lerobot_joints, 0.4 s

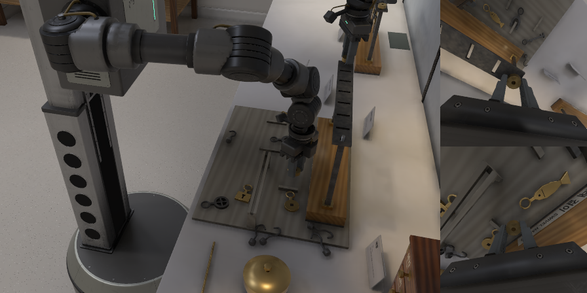R joints 94 -1 -134 72 -48 16 -161, 583 -84 797, 1 0 -100, 52 86 0, 28. L joints 109 -1 -134 41 -75 45 151, 681 173 1035, 0 0 -100, -33 94 0, 27. Torso joints 728. Base. Camera 578 -1038 1647, -17 75 -64, 97 23 1
{"right_j1.pos": 94.2, "right_j2.pos": -1.0, "right_j3.pos": -134.4, "right_j4.pos": 71.6, "right_j5.pos": -48.0, "right_j6.pos": 16.5, "right_j7.pos": -161.5, "right_grip.pos": 26, "left_j1.pos": 109.4, "left_j2.pos": -1.3, "left_j3.pos": -133.8, "left_j4.pos": 41.4, "left_j5.pos": -74.6, "left_j6.pos": 45.4, "left_j7.pos": 150.7, "left_grip.pos": 25, "t1.pos": 727.8, "forward.pos": 0.0, "left.pos": 0.0, "turn_left.pos": 0.0}

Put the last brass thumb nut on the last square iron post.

{"right_j1.pos": 106.5, "right_j2.pos": 8.2, "right_j3.pos": -127.3, "right_j4.pos": 88.3, "right_j5.pos": -55.5, "right_j6.pos": 17.4, "right_j7.pos": -147.6, "right_grip.pos": 0, "left_j1.pos": 109.0, "left_j2.pos": -1.6, "left_j3.pos": -134.2, "left_j4.pos": 41.0, "left_j5.pos": -74.4, "left_j6.pos": 45.6, "left_j7.pos": 150.6, "left_grip.pos": 0, "t1.pos": 727.5, "forward.pos": 0.0, "left.pos": 0.0, "turn_left.pos": 0.0}
